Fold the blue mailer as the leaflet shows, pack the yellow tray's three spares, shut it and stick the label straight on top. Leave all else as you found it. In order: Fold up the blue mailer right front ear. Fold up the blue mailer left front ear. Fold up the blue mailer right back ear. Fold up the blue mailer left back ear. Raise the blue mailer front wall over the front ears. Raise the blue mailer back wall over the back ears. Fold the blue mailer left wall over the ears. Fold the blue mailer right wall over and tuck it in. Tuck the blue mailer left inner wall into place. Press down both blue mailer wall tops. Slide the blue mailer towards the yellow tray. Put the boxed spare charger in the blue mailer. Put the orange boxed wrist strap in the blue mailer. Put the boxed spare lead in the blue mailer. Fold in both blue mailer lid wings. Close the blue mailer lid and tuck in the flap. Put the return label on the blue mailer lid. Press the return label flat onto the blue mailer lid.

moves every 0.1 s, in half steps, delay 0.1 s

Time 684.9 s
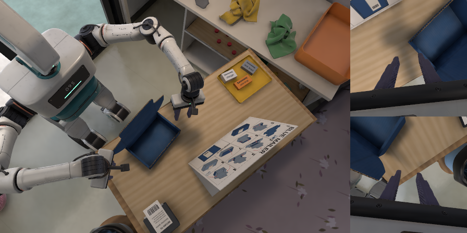C573 R447734262496600502493501400040e375673249 L524739321492598481403488479050e490687396

R443472583501420498500 L495526457468572497500
R440470597501424498500e470484502 L484536453470572498500
R440470606501434498500e479478509 L464550443470570498500
R445474602503448499500e489480512 L453560444472562497500
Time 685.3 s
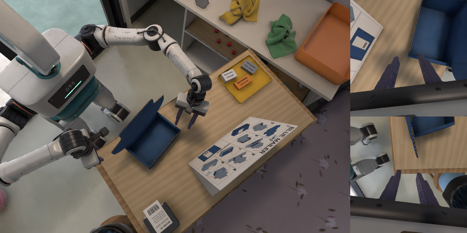C573 R436729276499600500545500411040e367670248 L524744313481593467405491529050e493696393

R466486566502470501500 L467542465483538498500
R487496525502490501500 L489514487
hold
L500500500500500500500
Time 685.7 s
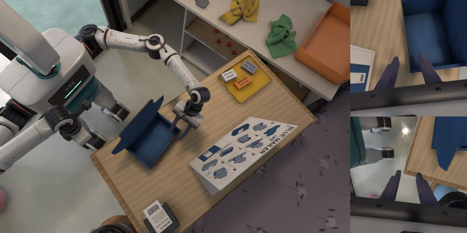C573 R426724292500600499571499430040e366667250 L517753303469587462422500562050e493703389

R502500501
hold
hold
hold
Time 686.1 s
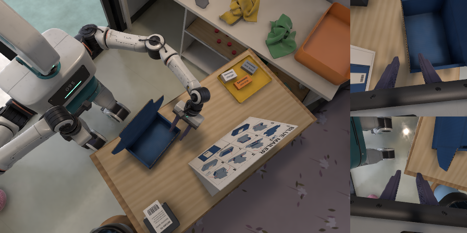C573 R426724293500600500571500430040e366667250 L517753303469587462422500562050e493703389

L489530487
L478560473
L474572468
L476564472
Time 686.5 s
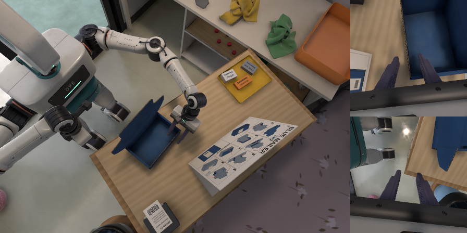C573 R426724293500600500571500430040e366667250 L514760300469587462422499562050e493706388

L486538484
L497512494
hold
hold
L500500500500500500460
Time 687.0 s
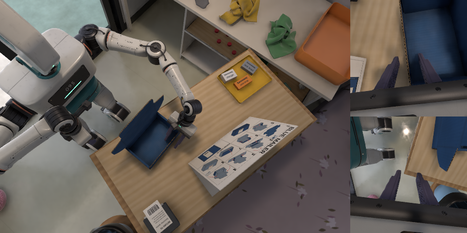C573 R426724293500600500571500430040e366667250 L511768296469587462422500562050e493710386

L500500500500500500460
L500500500500500500460
hold
L500500500500500500460
L500500500500500500473
hold
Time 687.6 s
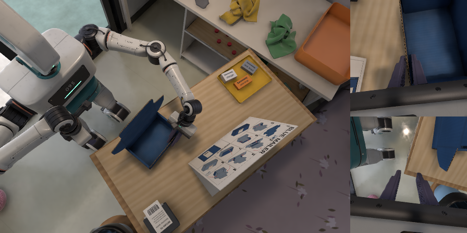C573 R426724293500600500571500430040e366667250 L511768296469587462422500562010e493710386

hold
hold
hold
hold
hold
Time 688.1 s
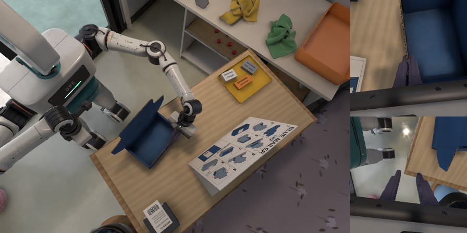C573 R426724293500600500571500430040e366667250 L511768296469587462422500562003e493710386

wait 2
L503500504500498500500
L505500521500486500500e510486537
L509498543500474500500e516482578
L509498561500464500500
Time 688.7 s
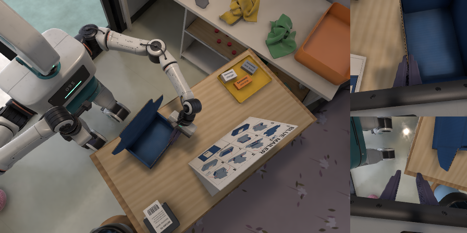C573 R426724292500600500571500430040e366668250 L511768298471587461419500559003e494709390

L509498570500456500500
L508498576500450500500
L507498582502446501500
L502498587502440501500
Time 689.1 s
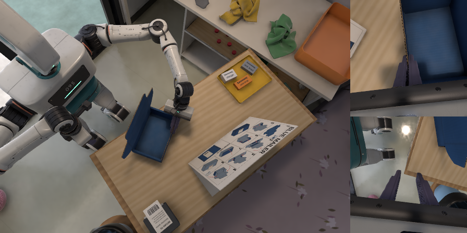C573 R426724293500600500571500430040e366668250 L513768313487587453404501529003e495705415

L498500589499436502500
L497500589499432502500
L495498583499430502500
L493498578501428503500
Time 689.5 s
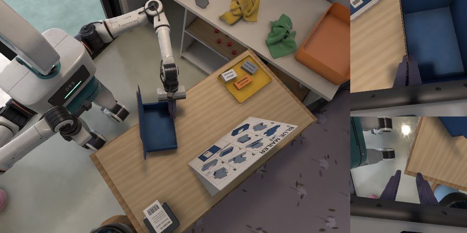C573 R426724293500600500571500430040e366668249 L514768332511587452402502480003e489703438

L492500572501424503500
L493500562500422500500e493488510
L496500552500422500500e503478486
L497500541500422500500
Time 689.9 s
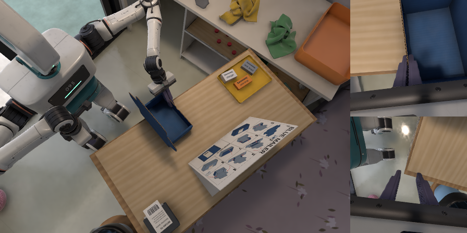C573 R426724293500600500571500430040e366667249 L512768346533587462423501436003e485702446

L499500531500422500500
L506500519500424500500
L511500508500428500500
L514500498500430500500e519478411
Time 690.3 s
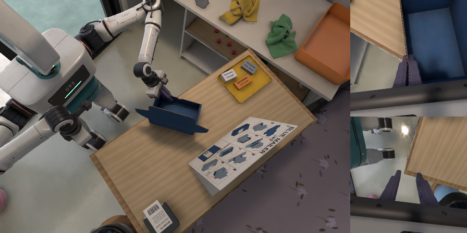C573 R426724293500600500571500430040e366667250 L512767355549586490479501402003e489697435

L520500492499432497500e515482411
L524500488499438497500e510494415
L527500483498444499500e506498424
L529500479498450499500
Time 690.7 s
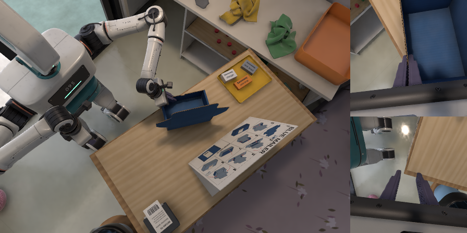C573 R426724293500600500571500430040e366667250 L516767354548586516530501405003e493694416

L531500480499454497500
L531500480499460497500
L527500483499470497500
L516500490499484497500
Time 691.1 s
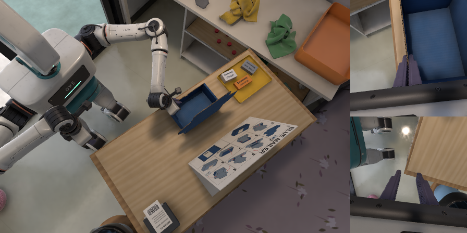C573 R426724293500600500571500430040e366667250 L523768350539586532562501422003e494695402

hold
L500498500
L500498500500500500500
hold
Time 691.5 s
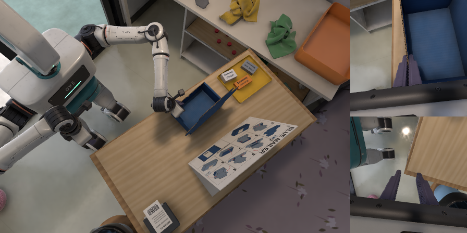C573 R426724293500600500571500430040e366667250 L525768348538586535568500426003e493696399

hold
L500500500500500500540
L500500500500500500540
L500500500500500500540
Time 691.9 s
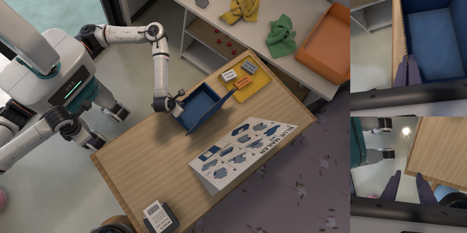C573 R426724293500600500571500430040e366667250 L525768348537586535568501427003e493696398

L500500500500500500540
L500500500500500500540
L500500500500500500540
L500500500500500500528
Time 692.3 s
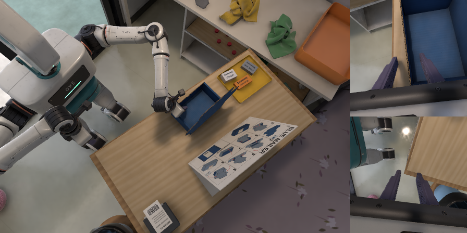C573 R426724293500600500571500430040e366667250 L525768348537586535568501427068e493696398

hold
L497492496
L481454481
L461416466501504498500e476440472
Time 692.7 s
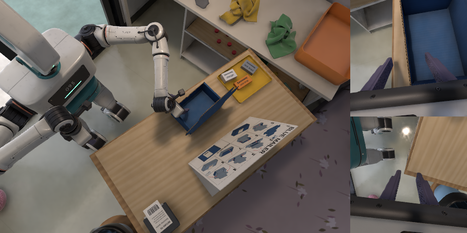C573 R427724293500600500571500430040e366667250 L524766348537586535568501427085e493696398

L454404467510528498500e464416470
L456416477521554499500e463420485
L463442490530572500500e475446505
L470466500535584498500e486466522
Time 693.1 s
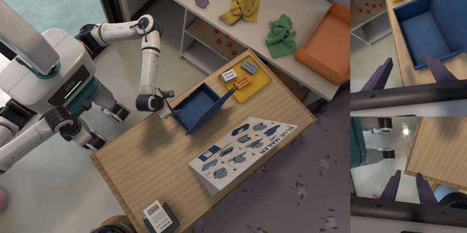C573 R426724293500600500571500430040e366667250 L515747341547582532545509411085e487681394

L475478505537588499500e492476537
L475482505537588499500e496480547
L473484504534588500500e497486557
L473488504534588500500e498492564
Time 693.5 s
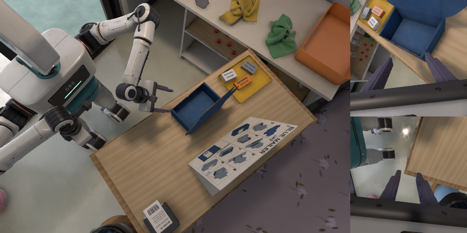C573 R426724293500600500571500430040e366667249 L509742342563575518489531406085e484674401

L475490505537590499500e498498573
L475490505537590499500e501510580
L475490505537588499500e505526586
L473492504536588501500e499532588
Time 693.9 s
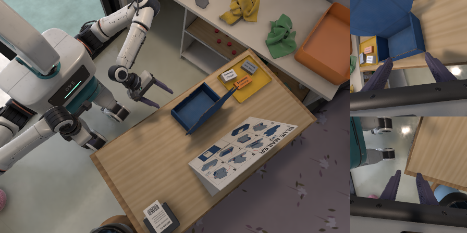C573 R426724293500600500571500430040e366667249 L503740343567574492436553445085e484674417

L473492504536590501500e493532587
L473490504535590498500e490532580
L475492505535590498500e490534567
L476492503537590499500e492530550
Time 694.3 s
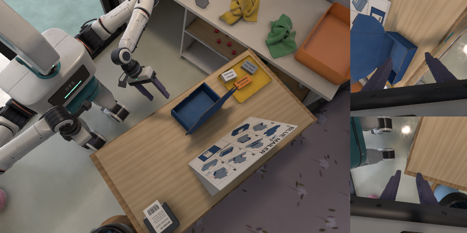C573 R426724293500600500571500430040e366667249 L497738344552579468422559521085e483681436

L475492505537590499500e495522531
L473492504535590498500e500516513
L473492504535590498500e505506496
L473494504537590499500e509494478
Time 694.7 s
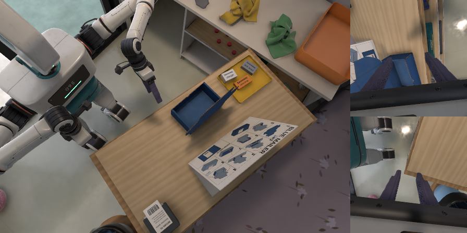C573 R426724293500600500571500430040e366667249 L491735345528589463458546578085e482686443

L473498504537592499500e512486464
L473500504535592498500e513484453
L473502504535590498500e514484442
L475504505535590498500e512480434
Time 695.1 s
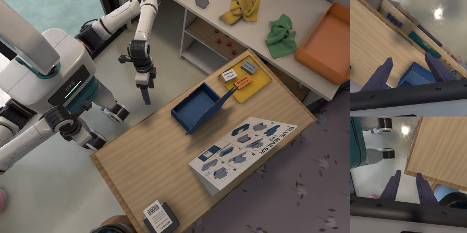C573 R426724293500600500571500430040e366667250 L485735346507597477521521595085e484684436

L475508505535590498500e508474429
L475510505533584497500e508478429
L485508503522552498500e504490453
hold
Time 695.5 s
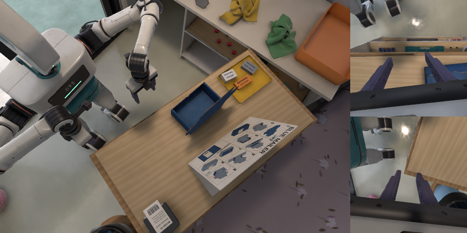C573 R426724293500600500571500430040e366667250 L480736347500600500575500567085e486680422

hold
L500498500
L501500498500500500500
L500500500 B500500504
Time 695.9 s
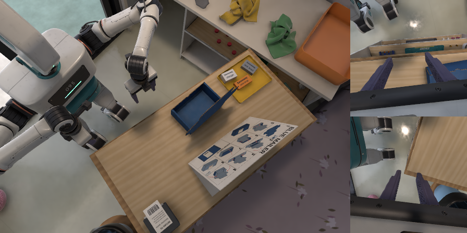C573 R426724293500600500571500430040e366668250 L480737347501600501576499565085e487679420

L500500500 B499500511
B498500520
B498500528
B498500536
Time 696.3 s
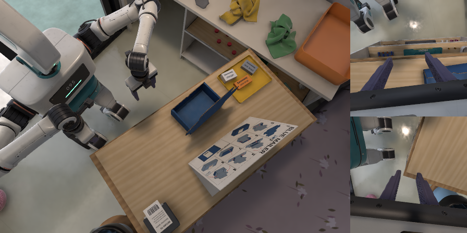C573 R429724295500600500574500433040e369668250 L480736351501600502574498568085e484679423

R502500501 L501500503 B497500543
B497500549
B496500555
B496500561
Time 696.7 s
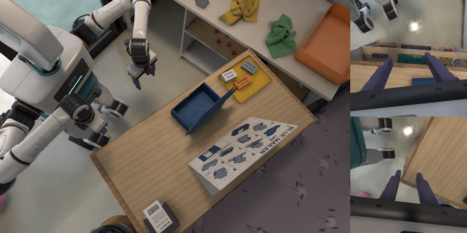C573 R437724304500600500583500444040e383667251 L480736367500600502564499577085e475679438

B495499567
B495499571
B495500575
R501500503 B495500578
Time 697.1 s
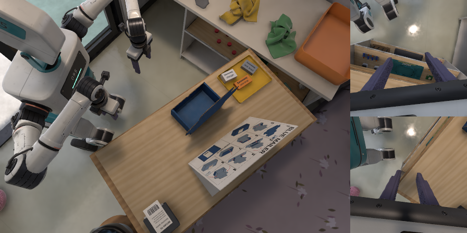C573 R447724320500600500592500462040e404667256 L475736390500600502546499589085e457679458

B494500580
R500500500 B494499581
B494499582
L500500500 B495500581
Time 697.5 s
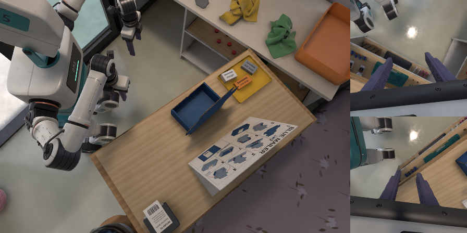C573 R453724338500600500598500483040e428667268 L466736412500600501526499597085e430680476

B495500580
B495500579
B494499576
B495499572
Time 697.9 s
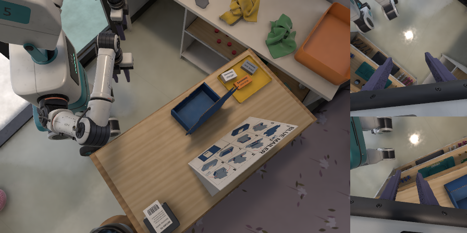C573 R455724362500600500599500510040e448667285 L447737437499600501498499600085e399680488

B495500568
B496500564
B496500558
B497500552
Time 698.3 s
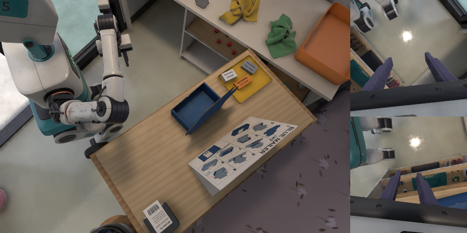C573 R453724379500600500595500530040e462667304 L429737451499600501478499598085e370680491

B497500545
B497500538
R499500497 L501500498 B498500530
B498500522
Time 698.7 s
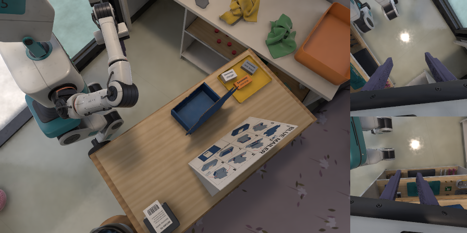C573 R449724390500600500590500543040e468667317 L416736458499600501466499594085e351680490

B499500515
R501500498 L503500499
B504500501
B511500497
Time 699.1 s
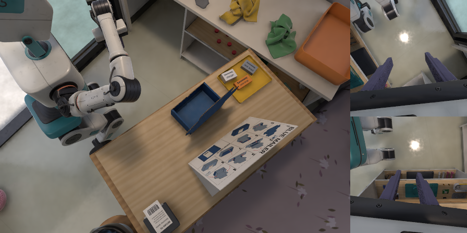C573 R448724393500600500589500546040e470668322 L413736460499600501462499593085e345679489

B520500495
B529500494
B538499492
B545499490
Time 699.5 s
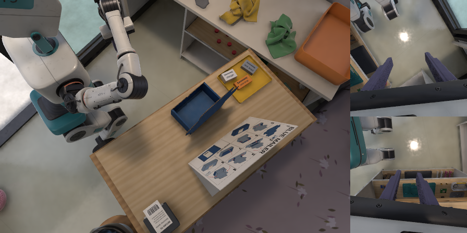C573 R456724397500600500590500545040e476668325 L422736465499600501464498593085e354679494

B551499488
B557500487
B562500487
B565499486
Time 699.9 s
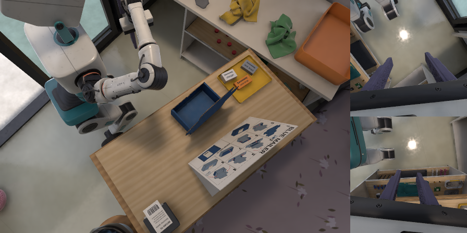C573 R476724408500600500591500541040e492668334 L445736477499600501467498594085e376679507

B567499485
B568499484
B568499485
B567499485
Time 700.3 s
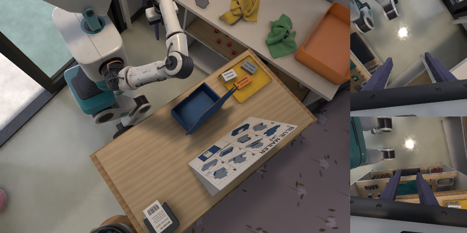C573 R502724420500600500593500537040e515668346 L474737490499600501471499596085e406679524

B564499486
B560499486
B555499488
B549500489
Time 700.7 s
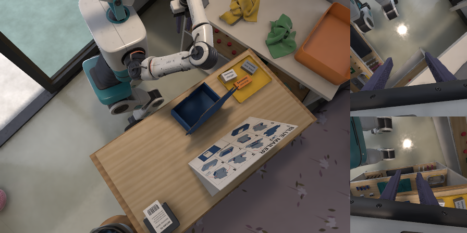C573 R524724429500600500594500533040e537668356 L499737500499600501475499597085e436679539

B542500491
B534500492
B526500494
B517500496
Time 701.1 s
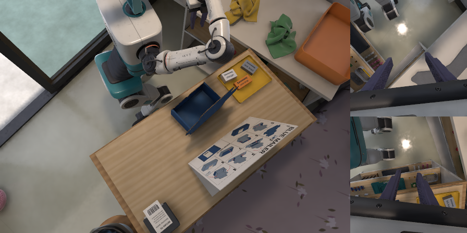C573 R542724436500600500595500531040e552668362 L518737508499600501478499598085e457679548

B508500498
B502500497
B500500492
B500500484
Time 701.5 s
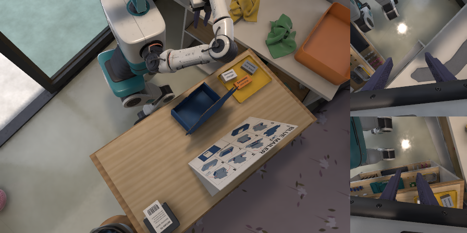C573 R546724437500600500596500529040e555668363 L523737509499600501479499598085e462679550

B500500476
B500500469
B499500462
R501500498 B499500455
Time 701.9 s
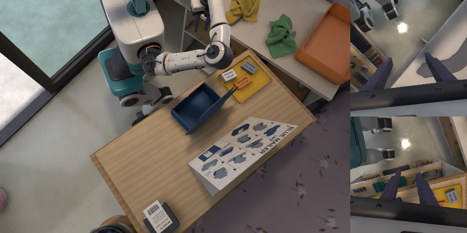C573 R546724430500600500598500522040e551668357 L530737503499600501487499599085e470679549

B499500449
L501500498 B499500443
B499500438
B499500433
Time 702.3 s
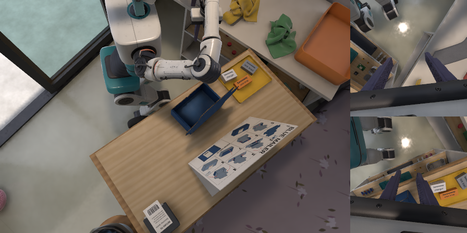C573 R545724414500600500600500505040e538668343 L541737490499600502503499600085e489679545

B499500429
B499500425
B499500422
B499500420
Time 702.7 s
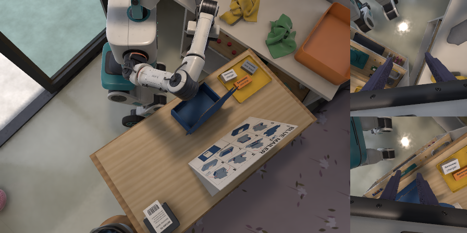C573 R540724395500600500599500483040e518668327 L553737470500600502526499597085e514679535

B498500419
B498500418
R498500499 B498500418
B499500418
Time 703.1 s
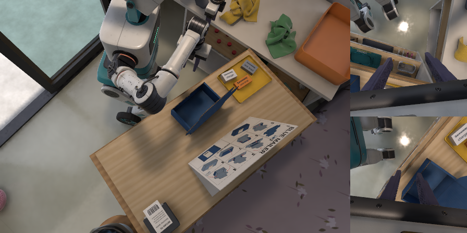C573 R529724375500600500591500459040e491668314 L560737444500600502549498587085e539679517

B499500420
B499500422
L500500500 B498500424
B498501428
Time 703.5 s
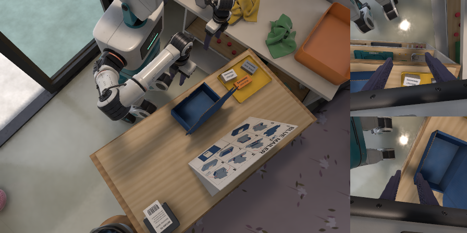C573 R514724358500600500579500438040e463668309 L561737418500600502568498573085e558679494

B499501432
B499500436
B499500441
R500500500 B499500448
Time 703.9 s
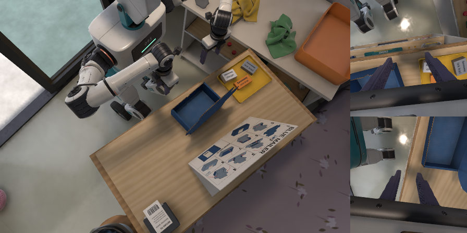C573 R499724348500600500564500423040e437668310 L557737397501600502582498557085e570679471

B499500454
R502500501 B499500460
B500500467
B500500474
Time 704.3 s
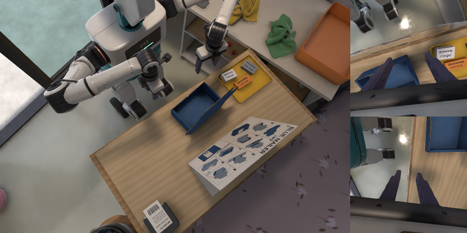C573 R488724343500600500553500415040e421668314 L552737383501600502589498546085e575679454

R502500501 L502500501 B500500482
L501500503 B500500489
hold
hold
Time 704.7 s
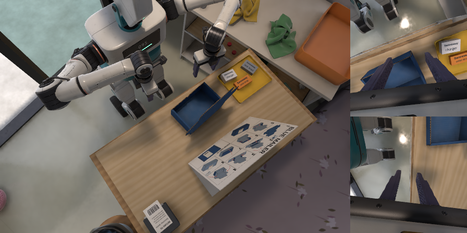C573 R484724341500600500549500413040e414668316 L550737379501600501591498541085e577679447

R503502468500472500500 L541516512500498500500
R509504435500444500500 L582532525
R511506422500436500500 L596540528499496502500
R509506423500434500500e501530480 L593538528e514536550
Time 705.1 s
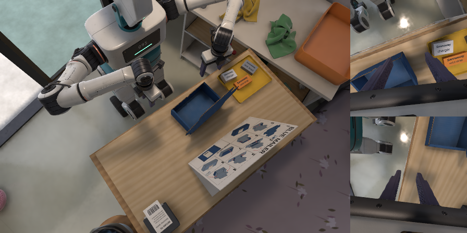C573 R486725332500600501571500429040e414672313 L561741382501600501591499542085e579684452

R509504423498434499500 L593536528498496499500e510530546
R508504428498438499500 L596536528e508530540
R505504455497462501500 L596538528500496500500
L588534526
